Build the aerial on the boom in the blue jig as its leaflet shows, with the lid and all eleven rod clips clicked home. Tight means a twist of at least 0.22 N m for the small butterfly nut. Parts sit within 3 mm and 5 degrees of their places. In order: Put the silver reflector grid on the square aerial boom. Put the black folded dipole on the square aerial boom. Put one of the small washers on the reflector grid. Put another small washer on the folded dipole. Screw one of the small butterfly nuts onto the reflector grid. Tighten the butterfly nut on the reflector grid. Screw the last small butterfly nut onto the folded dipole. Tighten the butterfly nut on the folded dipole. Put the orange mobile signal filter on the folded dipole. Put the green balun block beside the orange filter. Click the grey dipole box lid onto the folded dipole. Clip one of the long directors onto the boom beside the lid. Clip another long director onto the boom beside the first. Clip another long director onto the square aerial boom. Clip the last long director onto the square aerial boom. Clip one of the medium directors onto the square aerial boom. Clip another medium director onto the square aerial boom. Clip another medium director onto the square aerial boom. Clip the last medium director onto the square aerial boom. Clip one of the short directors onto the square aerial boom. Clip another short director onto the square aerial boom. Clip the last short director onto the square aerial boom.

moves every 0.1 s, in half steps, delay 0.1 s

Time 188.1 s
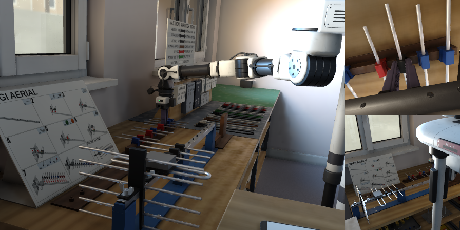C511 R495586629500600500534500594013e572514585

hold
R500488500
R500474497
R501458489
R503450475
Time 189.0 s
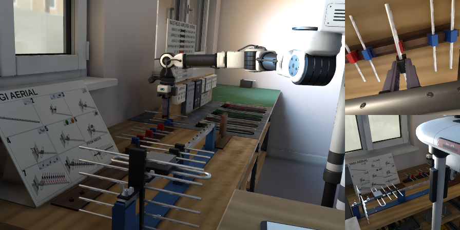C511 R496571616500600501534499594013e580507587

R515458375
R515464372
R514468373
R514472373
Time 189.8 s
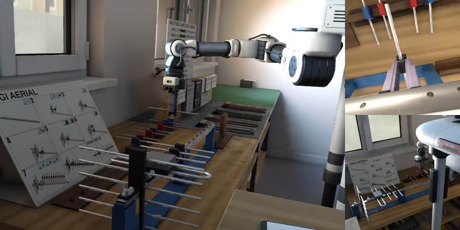C511 R502557564500600501534499594013e590496588

R516486369e458492492
R514488368
R514490371
R514492371
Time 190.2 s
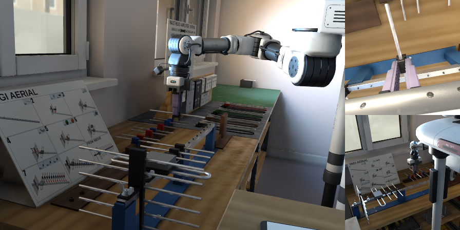C511 R506554537500600501534500594013e582494587

R514496371
R514502371
R513508376
R513516386e410504458
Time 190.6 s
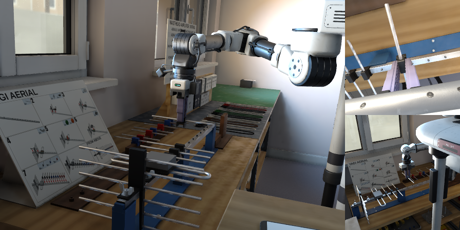C511 R509554510500600500534500594013e566490582

R510524414500500500500
R507528444
R503520475
hold
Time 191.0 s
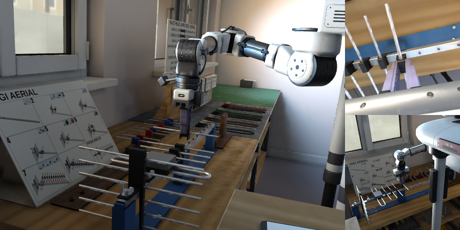C511 R511559494500600501534500594013e551491574

hold
hold
R500516500
R500530500
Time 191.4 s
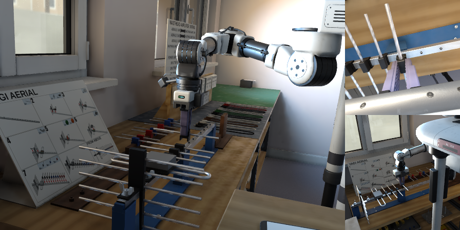C511 R511560493500600500534500594013e550492574

R500530500
R501524502
R500520500
R500520500
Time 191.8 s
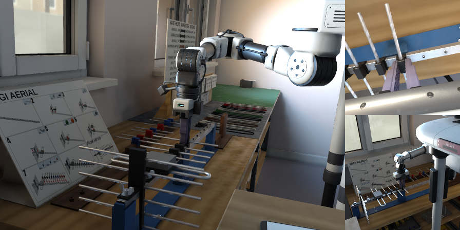C511 R511566494500600500534500594013e550494574

R500520500
R500520500
R500522500
hold
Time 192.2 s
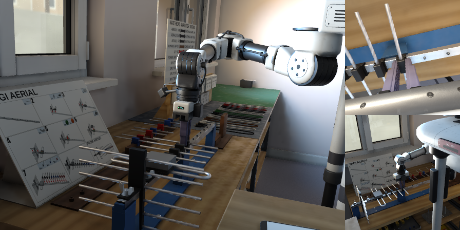C511 R511567493499600500534500594013e549495574

hold
R500514500
R500506500500500497513
hold
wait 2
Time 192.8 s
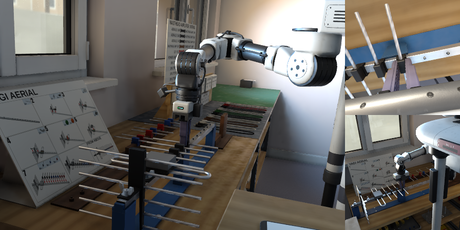C511 R511567493500600500534500594013e549495574

R500502500
hold
hold
hold
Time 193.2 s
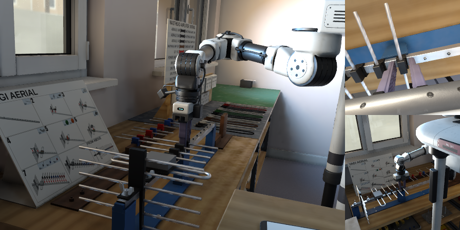C511 R511568493500600500534500594026e549495574

R500482500
R500464503
R498452514500508503500
R497452532501520504503
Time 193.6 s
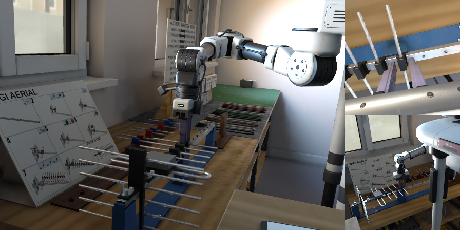C511 R511564494500600500534500594026e550493574

R497456568502540503500
R494464600500558503500
R493476622500570503500e607492544
R493486629500574503500e602498535
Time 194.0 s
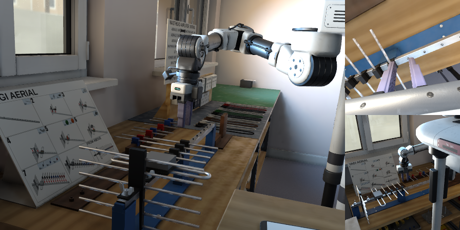C511 R510555507498600501558501582026e563488580

R492494630500576503500e598502528
R493498632499578506500
R494504633499578506500
R493506632498576504500
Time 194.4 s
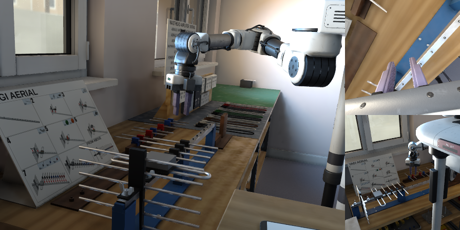C511 R508553534495600501592504539029e584488586

R491510633498576504500
R491512633498576504500
R493514632496576505500
R493516632496576505500
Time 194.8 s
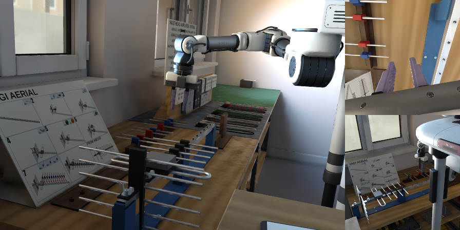C511 R507554562493600502599507485029e596489588

R493516632496576505500
R492518630496576505500e508522504
R492522630498576507500
R492524630495576506500
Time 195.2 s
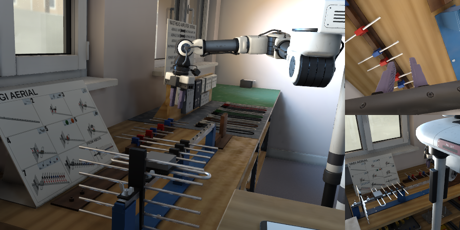C511 R505558589491600503575508435029e600492588

R492526630495574506500
R490528629495574506500
R490532629495574506500
R489534627493574508500
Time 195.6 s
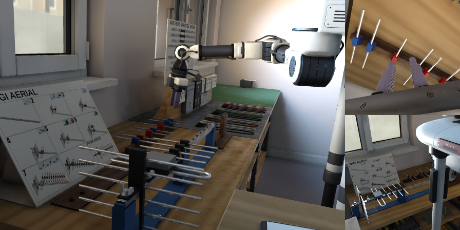C511 R504563617489599503530507405029e596497589

R490538621493570508500
R491544610495562506500
R492546582498546507500
R493542550499530506500
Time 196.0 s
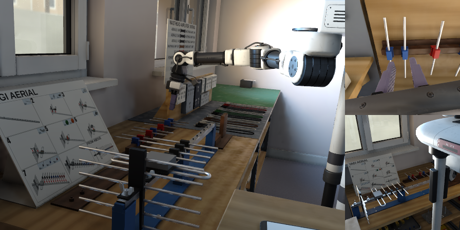C511 R502571642486599504480501402029e584505588

R494524522501514504500
R495510506501504502500
hold
hold
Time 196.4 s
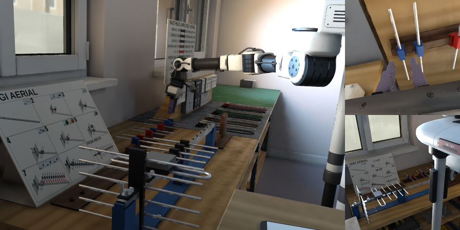C511 R502577649484599505466499406029e579509587

hold
hold
R502520499
R503542500
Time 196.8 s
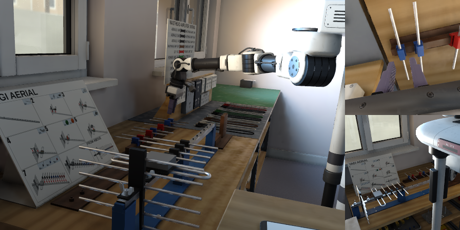C511 R502577649484599505466500406029e579509587

R503550500
R500538500
R500520497
R502508499
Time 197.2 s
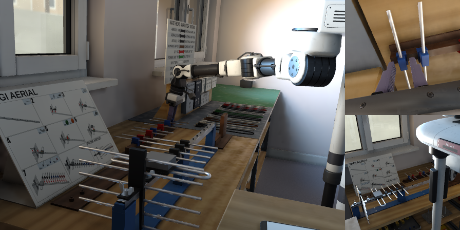C511 R502586649484599505466500406029e578514587

R500502500
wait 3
R500500500500500500471
hold
hold
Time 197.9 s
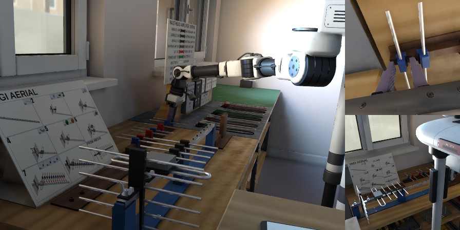C511 R502586649484599505466500406029e578514587

hold
hold
hold
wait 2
R500488500
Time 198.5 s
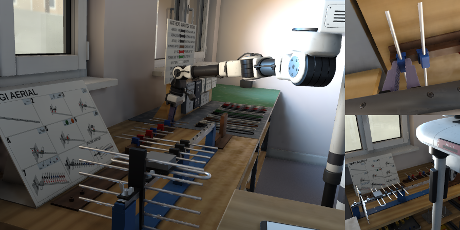C511 R502586649484599505466500406013e578514587

R502474499
R501460492500494500500
R502452476500484500500
R503444448500468500500
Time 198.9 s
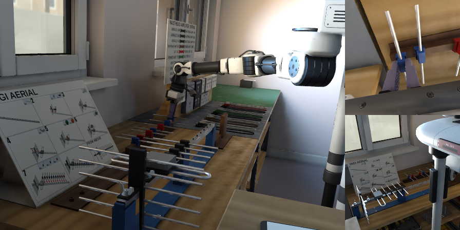C511 R502580648484599505469500405013e580512587

R505442418499450498500
R507444394499436498500
R508452383497428500500
R511460376497426500500e554488501
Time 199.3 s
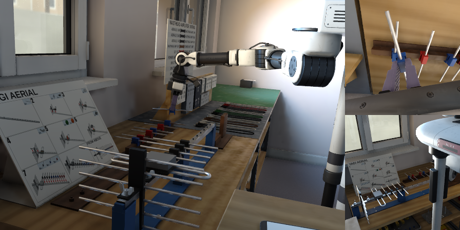C511 R503569630483599500506501400013e591504589

R509464374497424500500e544488499
R510470371497422500500e532488498
R510472371497422500500e522488499
R511474373497422500500e514492499
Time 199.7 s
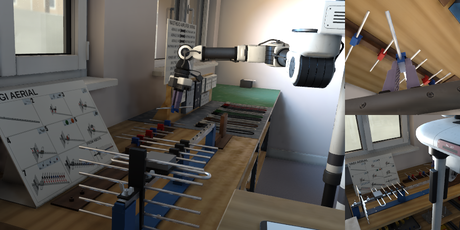C511 R506562604486599491557500418013e601501589

R511476373497420500500e504492499
R511480373497420500500e497496500
R510482371498420501500e487496500
R510486371500420500500e476498501
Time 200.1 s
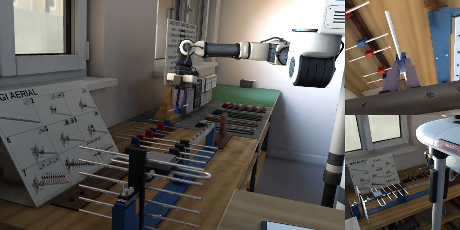C511 R508557578493599485592500461013e602499589

R511486370499420498500e466498501
R511488373497422500500e457500500
R512490375497422500500e445502497
R512492375498420501500
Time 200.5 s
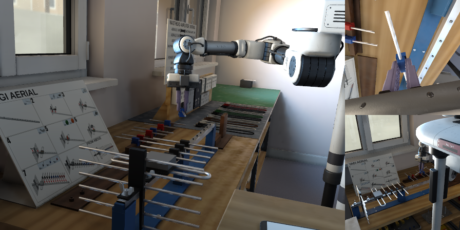C511 R511554551503599484599500517013e596498589

R512496375500420500500
R511500376499422498500
R512502377499422498500
R511510383498426501500
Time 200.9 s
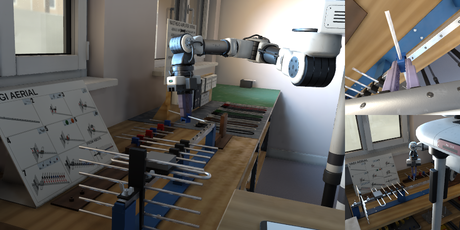C511 R513554525512599488573500568013e581498587

R510516394498432501500
R507524421497450500500e426522473
R505528451499468498500
R503520478500486500500
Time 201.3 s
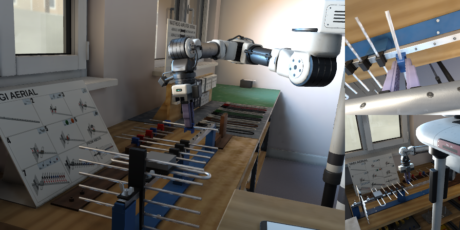C511 R515557506516599493538500593013e562499581

R501508492
hold
hold
R498516501
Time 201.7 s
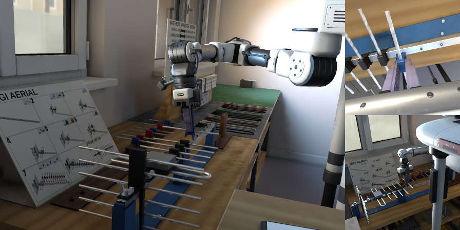C511 R515559504516599494534500594013e559501580

R498530501
R498530501
R500522500
R501520502
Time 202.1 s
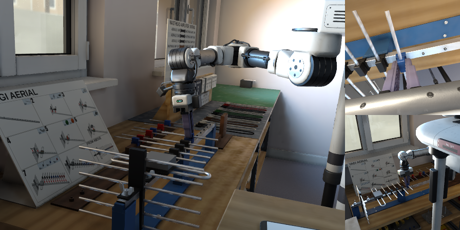C511 R515564504516599494534500594013e559503580

R501520502
R500520500
R500522500
R500522500
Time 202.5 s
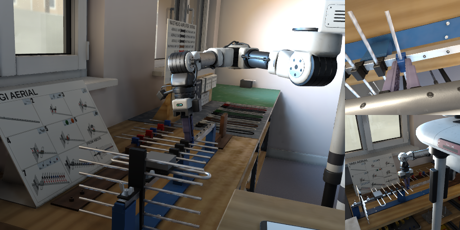C511 R515567504515599494534500594013e559505580

hold
hold
R500514500
R500506500500498500513
hold
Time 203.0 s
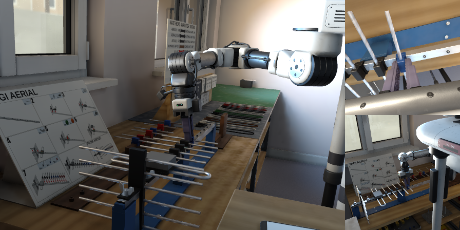C511 R515567504516599494534500594013e559505580

R500504500
R500504500500500500500
hold
hold
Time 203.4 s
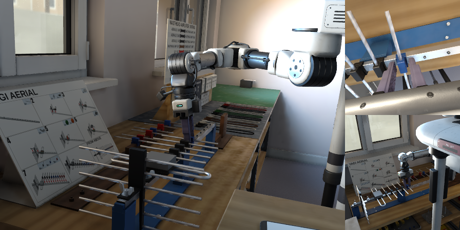C511 R515567504516599494534500594026e559505580

hold
hold
R500482500
R500464503500502500500
R497454512500508500500
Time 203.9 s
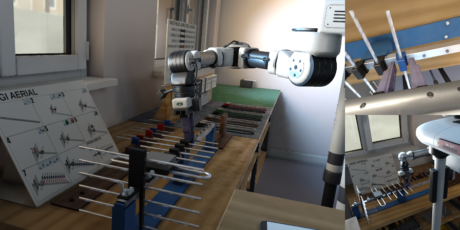C511 R515565504516599494534500594026e559504580

R496454528499520498503
R494458560500542497500e554486521
R489466591500562497500
R485478612500576497500
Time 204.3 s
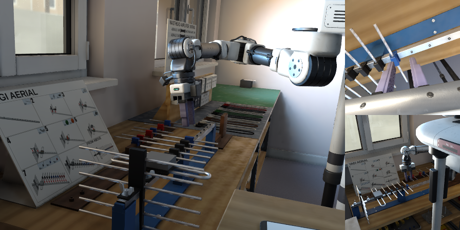C511 R514556513515598491553500584029e565500583

R484488621502584499500
R484496623502586499500
R483502626502584499500
R483508626502584496500e560500506
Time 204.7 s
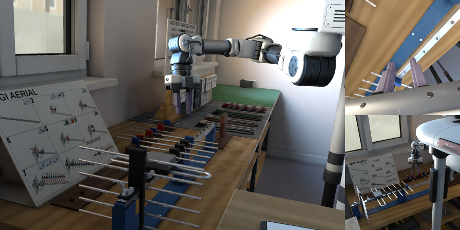C511 R511553538508598483592499539029e584497588

R483510626503584498500e551502504
R483512626503584498500
R483514626503584498500
R483518626503584498500
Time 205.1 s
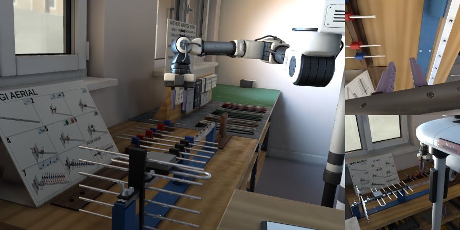C511 R507555565499598482598497479029e596497589

R483520626505584496500
R485522628505584496500
R485522628506584498500
R485524628506584498500e483508501
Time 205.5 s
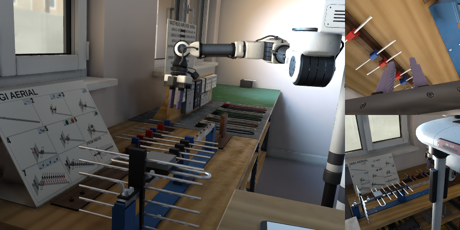C511 R504560591492599486568495426029e598497589

R483528626506582498500e473514501
R483532626505582496500e462518499
R484536623505580496500
R486540617506576498500
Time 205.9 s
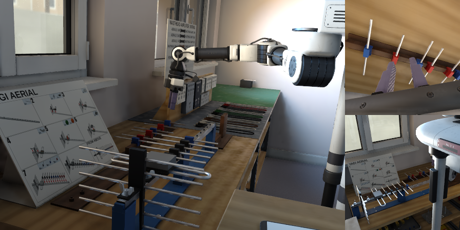C511 R501565618489599495514497401029e593499589

R488544605506570498500
R490544579506552498500
R492542549503532498500
R494526522503514498500
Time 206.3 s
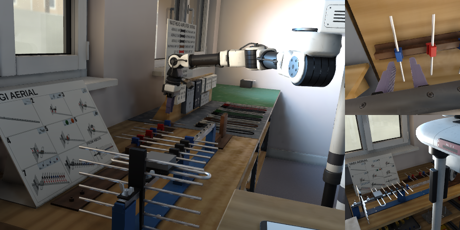C511 R499575637490599502470499405029e581505588

hold
hold
hold
R499522498
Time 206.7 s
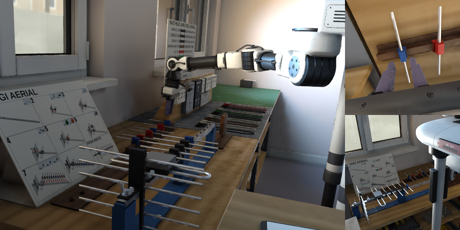C511 R499577639491600504466500406029e578507587

R499542498
R499548498
R499538498
R500522500
